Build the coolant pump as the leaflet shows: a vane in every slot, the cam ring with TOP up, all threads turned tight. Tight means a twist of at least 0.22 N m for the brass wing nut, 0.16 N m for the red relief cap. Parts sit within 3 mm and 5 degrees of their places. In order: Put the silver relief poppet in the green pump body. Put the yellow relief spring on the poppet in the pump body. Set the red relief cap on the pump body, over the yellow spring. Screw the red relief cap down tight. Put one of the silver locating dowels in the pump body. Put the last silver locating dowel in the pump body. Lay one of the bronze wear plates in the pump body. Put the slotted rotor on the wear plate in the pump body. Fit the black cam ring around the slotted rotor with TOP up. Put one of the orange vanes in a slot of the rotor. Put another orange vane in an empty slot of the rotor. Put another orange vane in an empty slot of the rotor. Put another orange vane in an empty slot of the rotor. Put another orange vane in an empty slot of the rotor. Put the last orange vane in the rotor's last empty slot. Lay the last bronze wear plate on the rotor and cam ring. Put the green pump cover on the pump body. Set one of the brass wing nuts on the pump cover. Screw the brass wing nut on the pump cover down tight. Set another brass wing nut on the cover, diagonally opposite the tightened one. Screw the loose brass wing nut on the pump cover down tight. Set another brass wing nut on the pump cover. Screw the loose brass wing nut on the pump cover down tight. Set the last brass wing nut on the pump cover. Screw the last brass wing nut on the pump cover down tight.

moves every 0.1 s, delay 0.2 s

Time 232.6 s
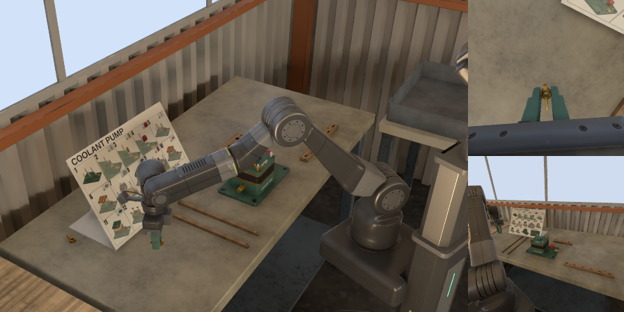C533 R451775554499600500506500600014e535681564

R528481546500495500500
R529483546501495500500
R529485547501495499500
R528486547500495499500
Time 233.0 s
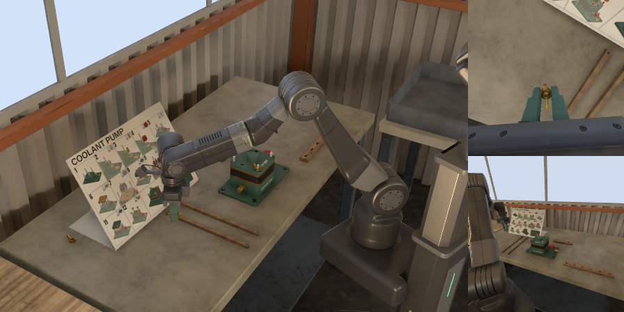C533 R462766574499600500499500600014e545669575

R528488547500496500500
R529489547501496500500
R529490548501496500500
R529491548500495500500
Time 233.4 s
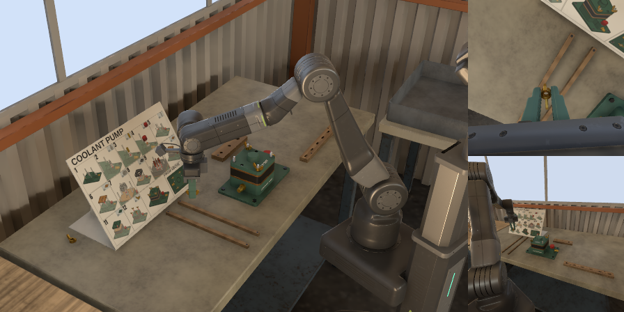C533 R474761594499600500493500600014e555661584

R529492548500495500500
R529493548501496499500
R529494548501496499500
R529495548500495500500
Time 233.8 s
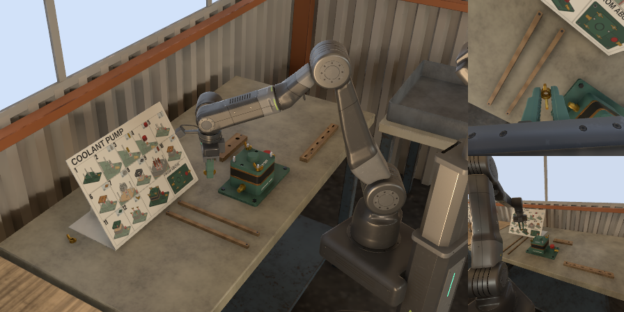C533 R486758615499600500486500599014e564655593

R530496547500495500500
R528498546501496500500
R523500537501497500500
R517502526501498500500
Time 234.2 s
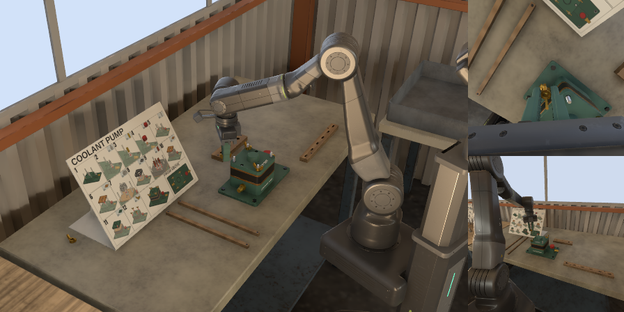C533 R498756635499600499479500598014e571653600

R509501513
R503500504500499500500
R501499500
hold
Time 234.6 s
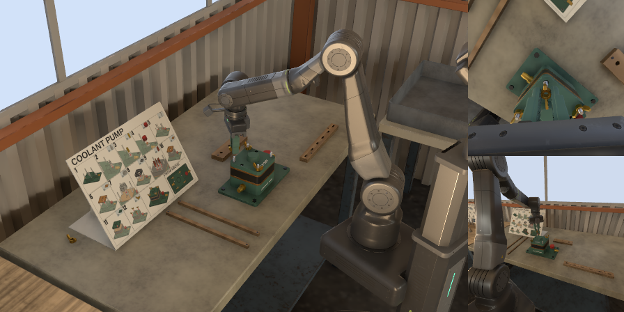C533 R503757645499600500476500597014e573652604

R501500499
R501506499500500499500
R501513499
R501514500
R501511500
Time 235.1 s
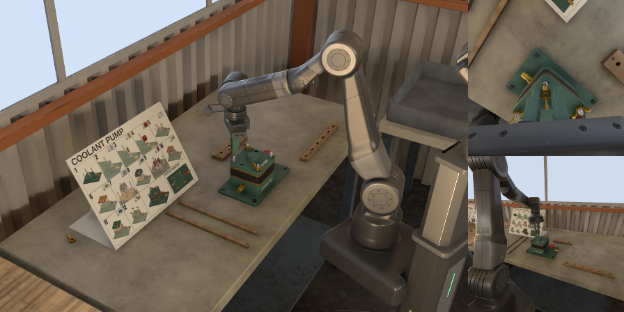C533 R503758644500600500476500597014e572652604

R501509500
R501509500
R501506500
hold
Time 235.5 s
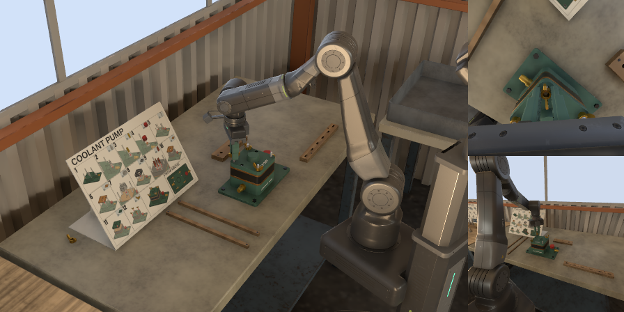C533 R503763645500600500476500597014e570654605

hold
R502500500500500500526
hold
hold
hold
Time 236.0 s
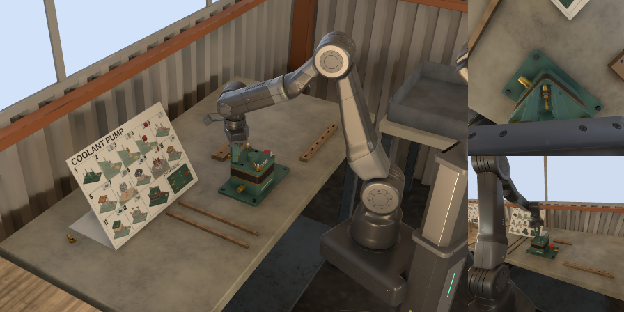C533 R503765644500600500476500597014e569654605

R501499500
hold
R501498500
R500494503
R498490505
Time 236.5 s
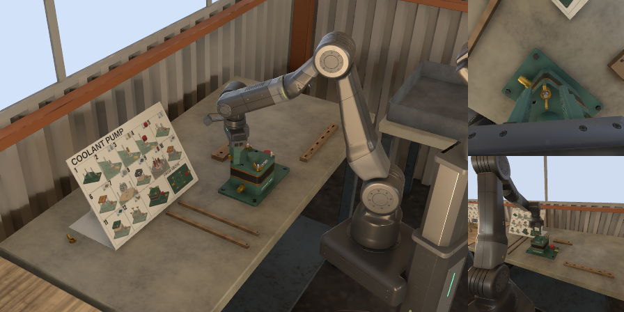C533 R503765645500600500476500597040e569654605

R491492505501500501500
R483496505
R484500508
R490500514
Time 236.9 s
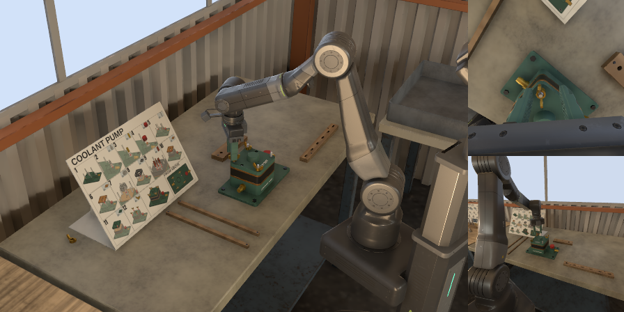C533 R500762646500600500476500597040e569654606

R500499517
R508499518
R517499515
R523500509500500500500
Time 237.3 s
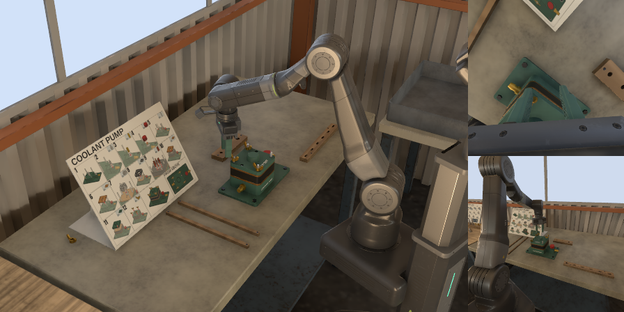C533 R497762652500600500476500597041e564657609

R524499500
R521499491
R513499485
R504500482
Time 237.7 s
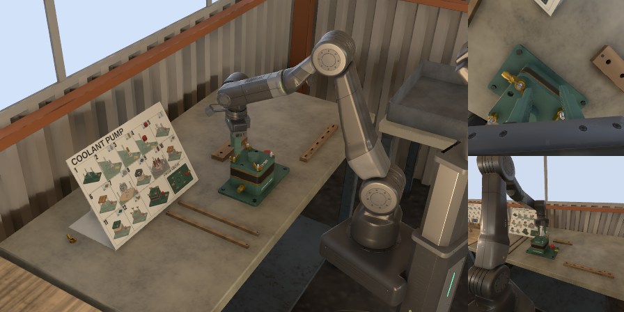C533 R505762654500600500476500597040e569655609

R494500482
R485500485
R480500492
R478499499
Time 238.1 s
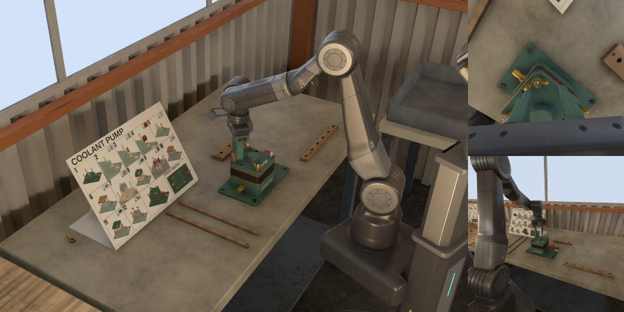C533 R505763648500600500476500597040e571653606

R482499507
R489500514
R499500518
R508500519
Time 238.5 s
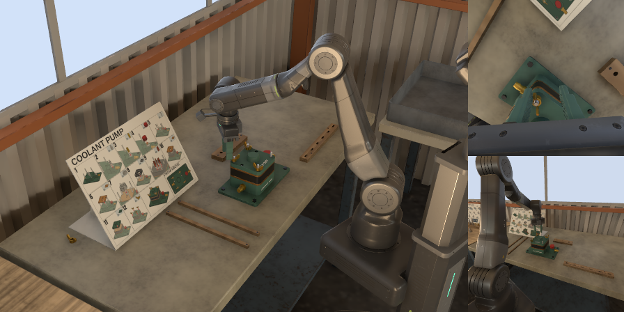C533 R497763648500600500476500597041e565656607

R518499514
R523499508
R524499500
R522499492
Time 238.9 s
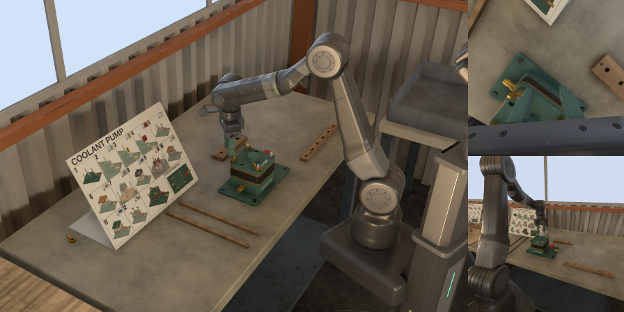C533 R500763654500600500476500597040e565656610

R513500485
R503500482
R493500482
R485499485
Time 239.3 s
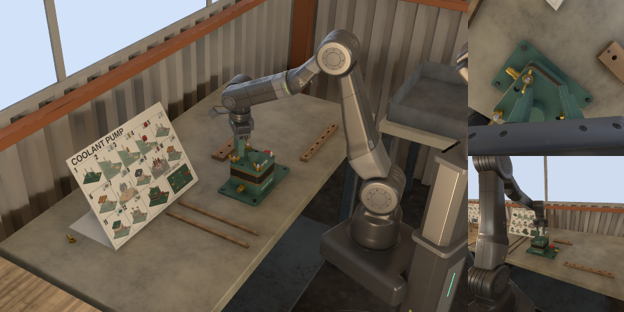C533 R507763651500600500476500597040e571653608

R480499491
R477500498
R481500508
R489500514
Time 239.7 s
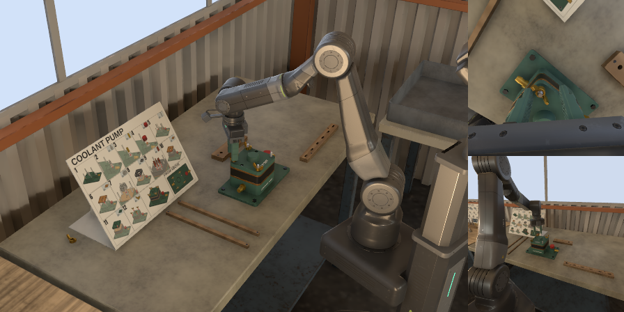C533 R501763646500600500476500597041e568654606

R500499518
R509499518
R517499514
R523499508
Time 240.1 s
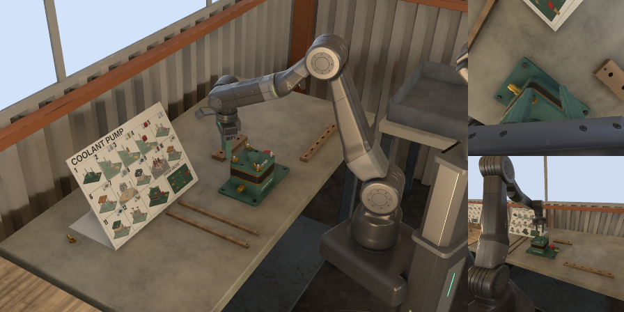C533 R497763652500600500476500597041e564657609

R524499500
R521499492
R512500485
R504500481
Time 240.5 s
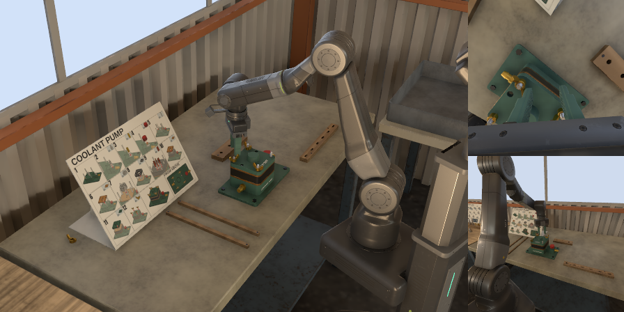C533 R505763654500600500476500597040e569655610

R494500481
R485500485
R479500492
R477500499
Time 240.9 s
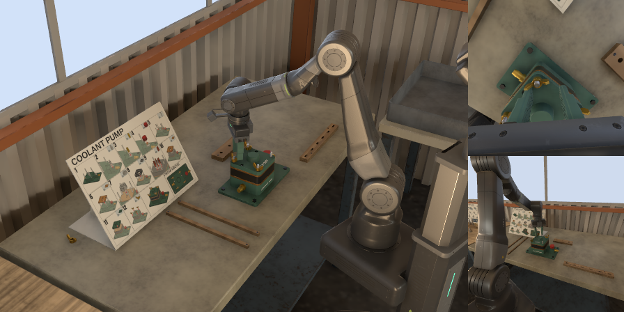C533 R505763648500600500476500597040e571653606

R482499508
R490499514
R500499518
R508499518
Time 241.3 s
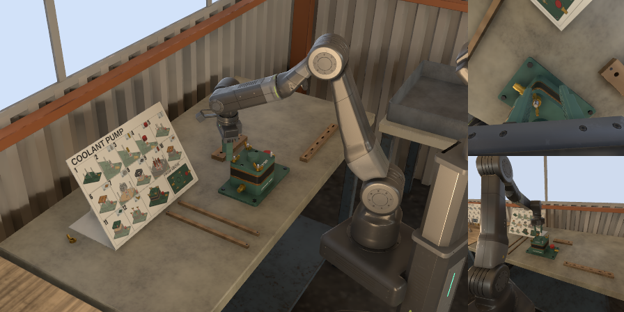C533 R497763648500600500476500597041e565656607

R517500514
R523500508
R525499500
R521499492
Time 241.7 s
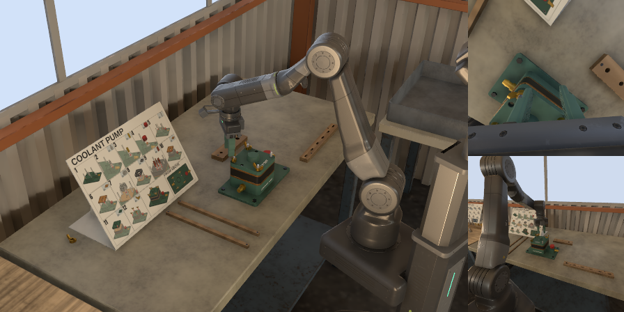C533 R500764655500600500476500597041e565657610

R513500485
R504500482
R494500482
R485499484
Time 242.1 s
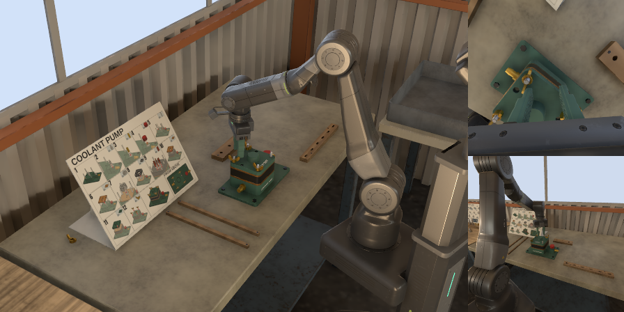C533 R507764651499600500476500597040e571654608

R479499491
R478500498
R486500501
hold
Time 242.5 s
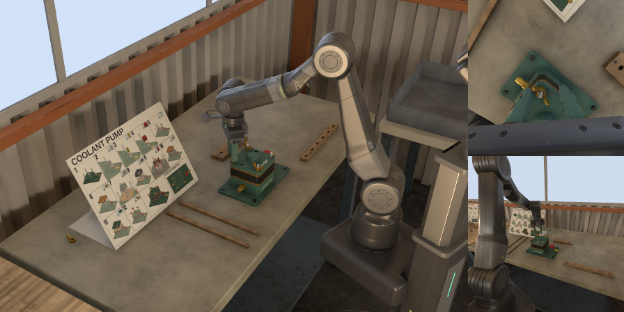C533 R500764646500600500476500597041e568654606

hold
hold
R506501498
R511503496
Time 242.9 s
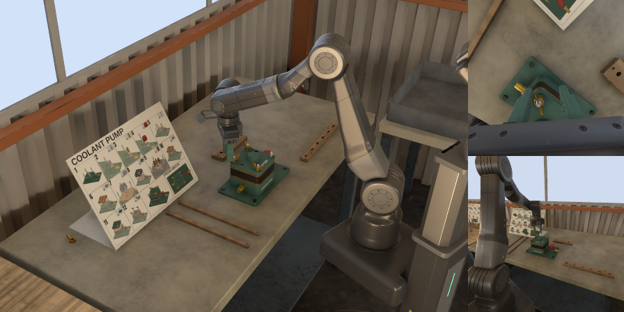C533 R498764647500600500476500597040e565656607

R514504494
R513504495
R508502497
R504500499
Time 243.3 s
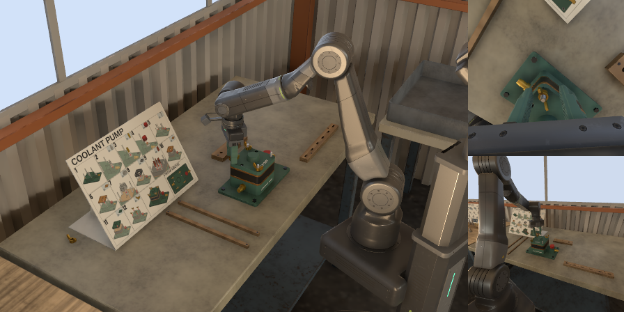C533 R502765645500600500476500597040e567655606

hold
R501500500500500500460
hold
hold
hold
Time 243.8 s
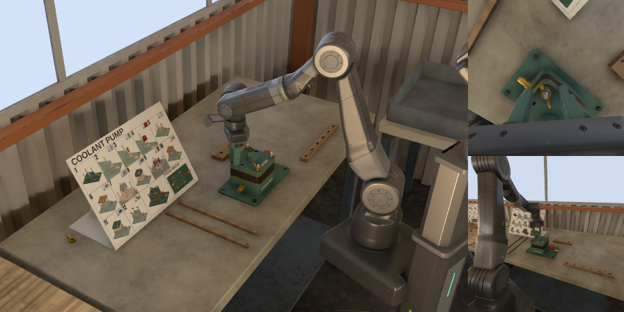C533 R503766645500600500476500597040e568654605

hold
hold
R501499500500503500500
R501499500500519500500
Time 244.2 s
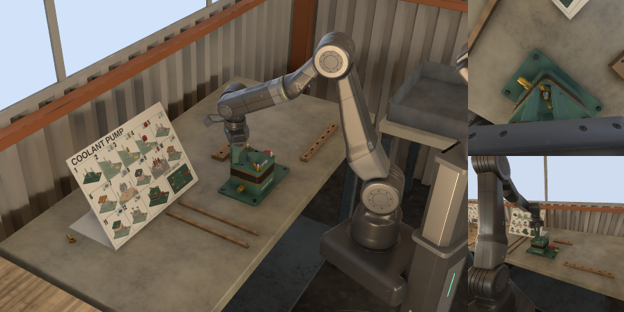C533 R503766644500600500476500597015e568654605

R501499500500536500500
R501499500500544500500
R501499500500545501500
R501499500500545500500
